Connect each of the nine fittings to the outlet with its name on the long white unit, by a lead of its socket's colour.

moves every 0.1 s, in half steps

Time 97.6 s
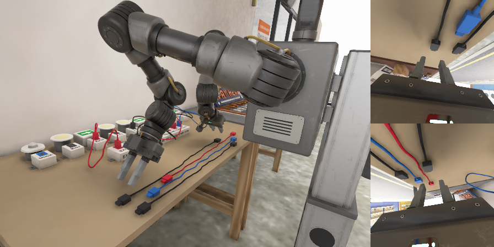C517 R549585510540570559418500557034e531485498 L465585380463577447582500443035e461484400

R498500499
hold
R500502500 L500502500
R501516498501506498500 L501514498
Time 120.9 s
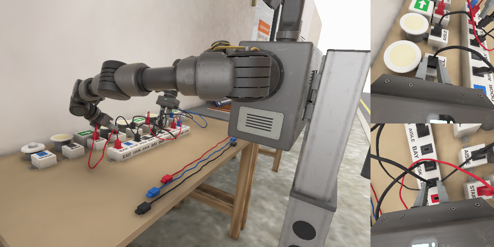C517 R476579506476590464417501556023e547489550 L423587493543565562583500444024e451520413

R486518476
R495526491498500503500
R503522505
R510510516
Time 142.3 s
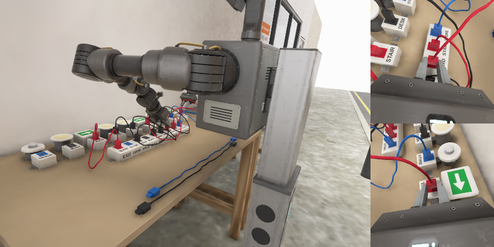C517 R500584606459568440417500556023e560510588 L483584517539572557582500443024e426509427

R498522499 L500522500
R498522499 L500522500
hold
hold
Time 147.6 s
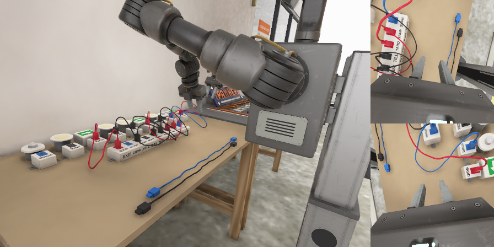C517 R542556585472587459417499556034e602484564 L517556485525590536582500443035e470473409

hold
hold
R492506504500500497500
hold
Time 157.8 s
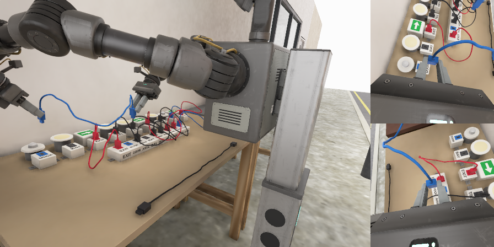C517 R453553460462573443418501557023e516484546 L384553421539573556582500443024e426488379

B523500500
hold
hold
L509492495502498501500
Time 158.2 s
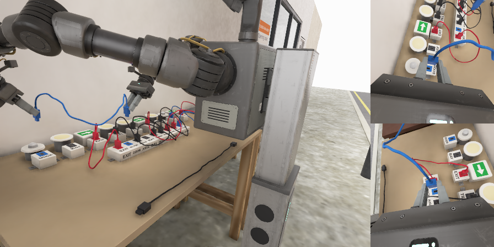C517 R446553464462573443418501557023e511484550 L377553426539573556582500443024e421488382

hold
hold
hold
L499502502
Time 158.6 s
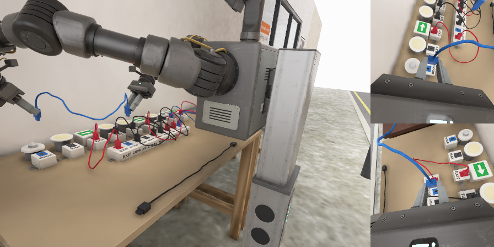C517 R446553464461573443418501557023e511484549 L377553426538573557583500444024e421488381

hold
hold
hold
hold
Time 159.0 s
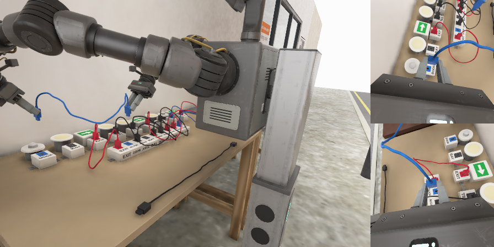C517 R446553464461573443418500557023e511484549 L378552426538573557583500444024e421488381

hold
R501522498 L500522500
R501548498 L500548500
R501582498 L498586499
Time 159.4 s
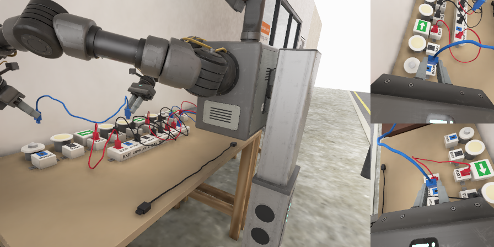C517 R447557464461573443418500557023e510487549 L378557426538573557583500444024e420491381

R497600500e484572500 L496604499
R498594499e485568496 L496598499
R501572498e489550494 L498572499500500500500
R506538499500498503500 L501538498
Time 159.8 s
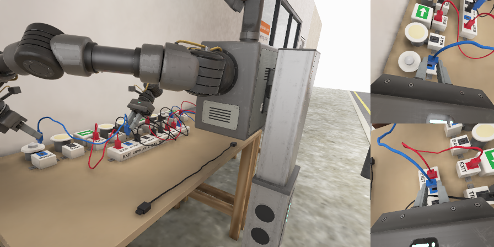C517 R446573463462573443418501557023e508500549 L377573426539572557583500444024e419503382

hold
R502498501500500500500 L502498501
hold
hold
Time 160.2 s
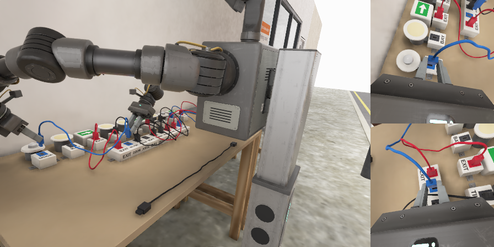C517 R447576463461573443417500556023e507501549 L377576426539573557583500444024e419505383

hold
hold
hold
R502498501
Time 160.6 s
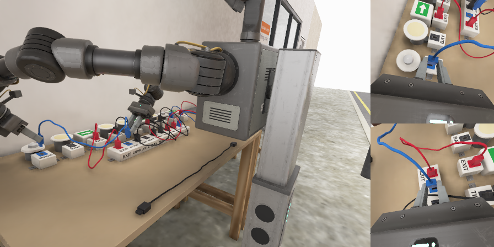C517 R446576463461573443417500556023e507501549 L377576426539573557583500444024e419504383

hold
hold
hold
hold
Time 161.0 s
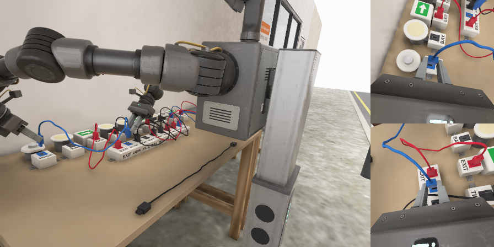C517 R446576463462573443417500556023e507501549 L377576426539573557583500444024e419504383

hold
R500512500 L502514501
R500526500 L503528500
R500534500499500502500 L503534500501500498500
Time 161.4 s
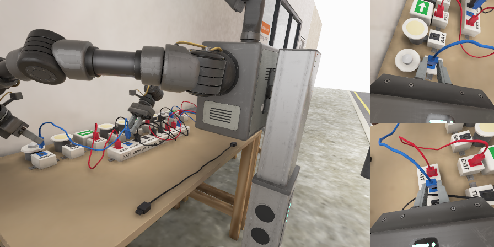C517 R446578463461573443417500556023e507503549 L377579426539573557583500444024e419506383

R500532500 L500530500
R500524500 L502524501
R503518500 L502518501
R501520498 L500518500
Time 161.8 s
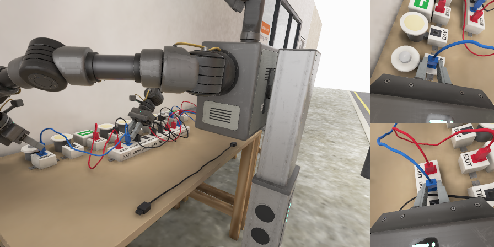C517 R447584463461573444418500557023e507507549 L378584426539572557583500444024e419510384

R500522500 L500520500
R500522500 L500520500
hold
hold
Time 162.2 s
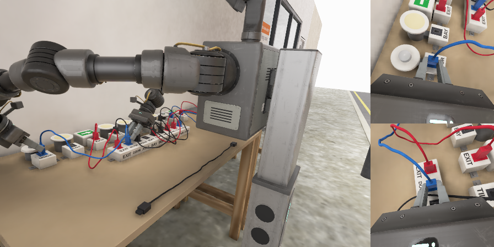C517 R446585463460572443418499557023e507509549 L377585426539572558583501444024e419512384

hold
R500526500e497510495 L502524501
R500536500502496497500 L502532501494502501500
R500536500 L502534501
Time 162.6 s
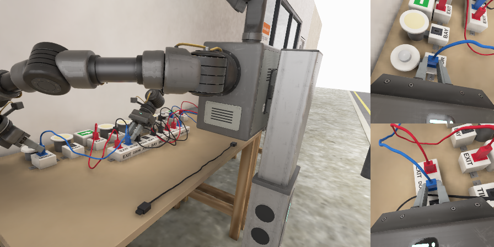C517 R447585463459571443418498557023e507509549 L377586426538572558583502444024e419513384

hold
hold
hold
hold
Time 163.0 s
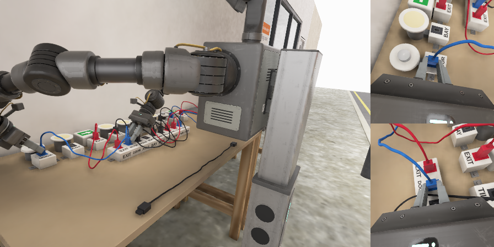C517 R446586463459572443418498557023e507509548 L377587426538572558583501444024e419513385

L502526501496500499500
hold
hold
hold
R500512500501498496500 L502510501
